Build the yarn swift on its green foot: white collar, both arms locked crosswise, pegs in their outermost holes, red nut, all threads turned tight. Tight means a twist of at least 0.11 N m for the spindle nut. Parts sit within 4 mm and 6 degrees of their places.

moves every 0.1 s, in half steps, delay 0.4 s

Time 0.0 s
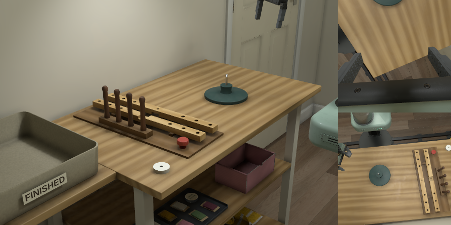C523 R593596693487599503448491585110e652512621

hold
B500505500
B500519500
B500534500
B499544500
B499544500
B500536500
B500520500
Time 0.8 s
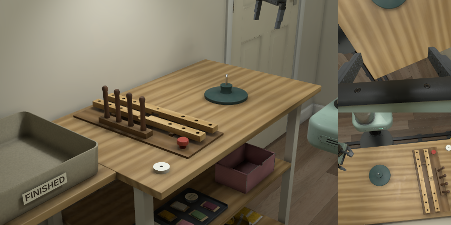C523 R587596686487599503448491585110e647512615

hold
hold
hold
hold
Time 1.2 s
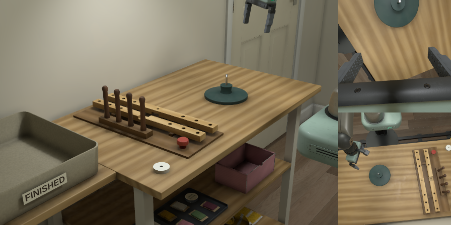C523 R578596675487599503448491585110e637512603

hold
R499500499
R488504486499500501500
R474510469497502503500
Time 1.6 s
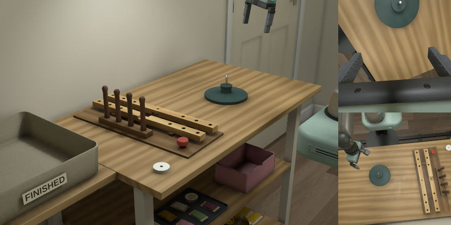C523 R579596676487599503448491585110e638512604

R457516453497502506500
R441520437496504507500
R428522427494504509500
R424522423493504510500
R424522420490506513500
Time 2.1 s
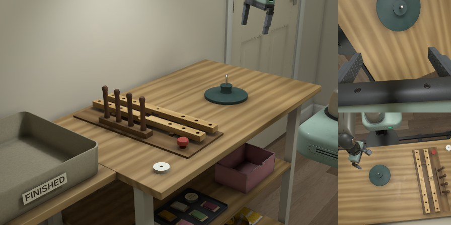C523 R574598670485599502449491586110e638512603

R422522419490506513492
R422524419492506514500
R425524419492506514488
R428522416490506516500
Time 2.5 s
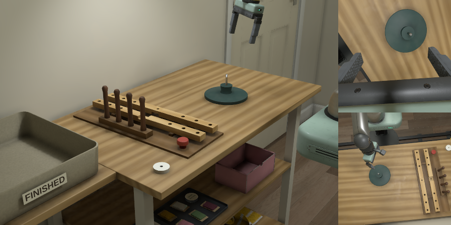C523 R560602655479598498453492588110e636512601

R429524415490506516495
R432524412490508516500
R434524410490508519494
R435522409490506519500
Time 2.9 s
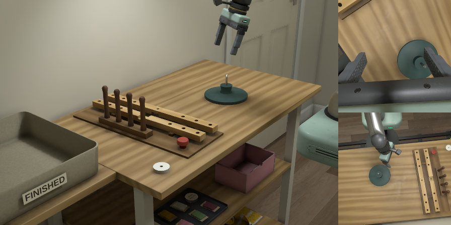C523 R543607637469595493458493590097e632513601

R438522409490506519495
R441524409492506517500
R442524407492506517494
R445526405493506518500
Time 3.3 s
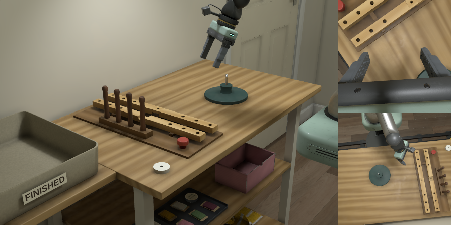C523 R527613615455589487464495593086e627514601

R449526403493508518496
R456524402493506518500
R458526400492506517500
R459526402493506516500
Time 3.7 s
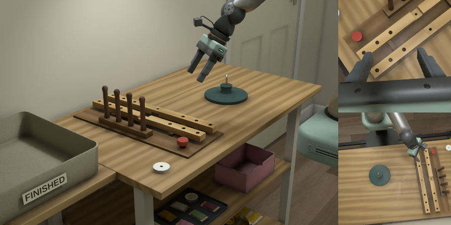C523 R516618597445582485468497595075e619516601

R460526400495506517500
R466530397495504517500
R470532399495504514500e426540490
R473534399495504514500e426544473
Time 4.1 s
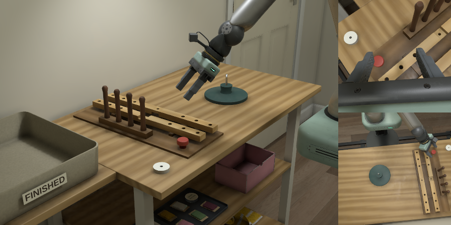C523 R505625572433573484474498597071e607520602

R477538400497504514500e427550469
R480540414497504511500e433552468
R485540430497502509500e442548468
R485534455499502507500
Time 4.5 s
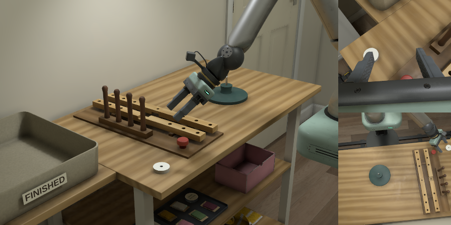C523 R499632550425564483478500598071e591529599

R488526478
R494514492499500501500
hold
hold
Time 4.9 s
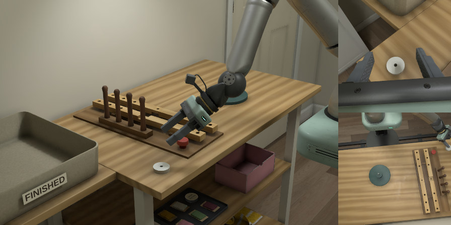C523 R496639535421559484480500598071e578539593

hold
R503510506
R507520510
R510528515
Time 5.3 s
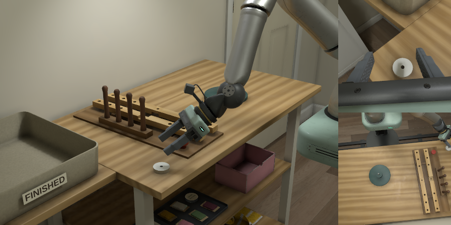C523 R494642533420558484481500598071e577541592

R513532515
R510528513
R506518508
R504508504
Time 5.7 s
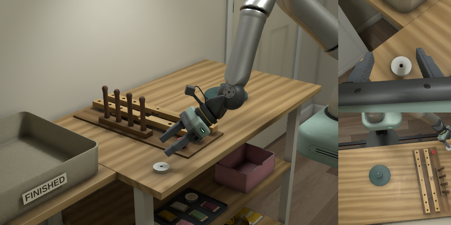C523 R496646535420558484481500598071e575543594

hold
hold
hold
R490516499
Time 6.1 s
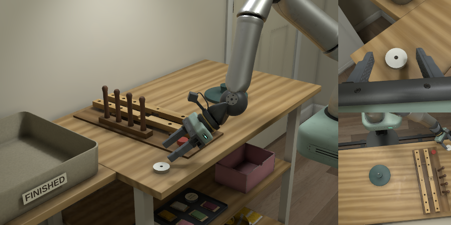C523 R497650537420558484480500598071e573545596

R482534496
R477544495
R477540495500500500489
R482532499
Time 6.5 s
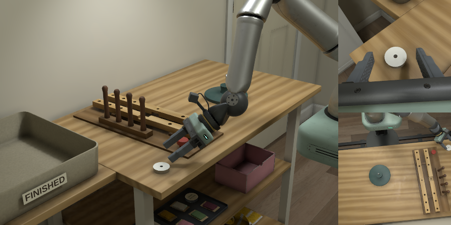C523 R496653537420558484481500598071e572547595

R487522499
R494510497
R499504499
hold
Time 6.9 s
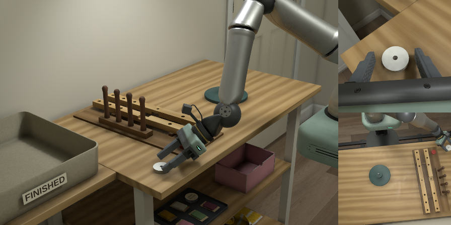C523 R492660536420558484481500598060e566555595

hold
hold
hold
R500500500500500500460
R500500500500500500460
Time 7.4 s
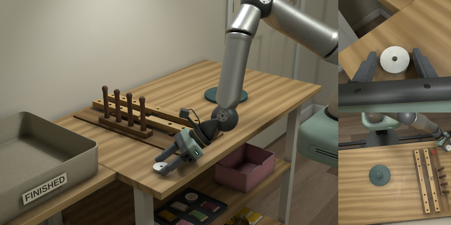C523 R491661536420558484480500598060e565556595

R500500500500500500460
R500500500500500500490
R500500500500500500490
R500500500500500500490
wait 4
R500482500
R503462503
R510448515500506500500
R518444537500514500500
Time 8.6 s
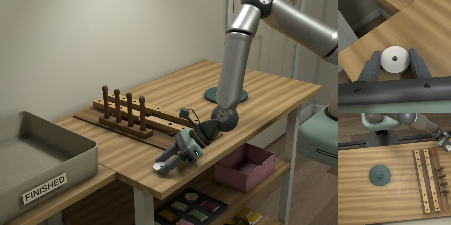C523 R491661536420558484480500598047e565556595

R531448563500522500500
R541456584501528501500e554442508
R547464595501534501500e552446506
R550468598500538500500e551452508
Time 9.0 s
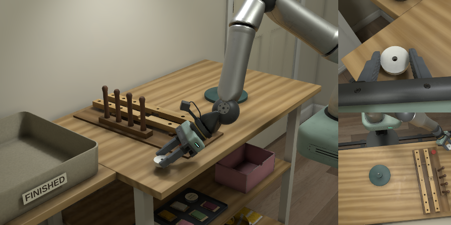C523 R493653538420558486483500599047e571547596

R548474600500538500500e547458506
R548478597501538499500e543464505
R547480593501540499500
R547482590500540500500
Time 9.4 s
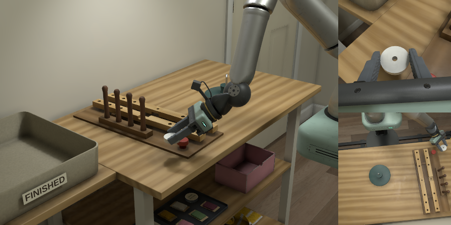C523 R502643557418557504505500600047e583536598

R545486588500538500500
R544486587500538500500
R542486586500540500500
R544486584501540499500
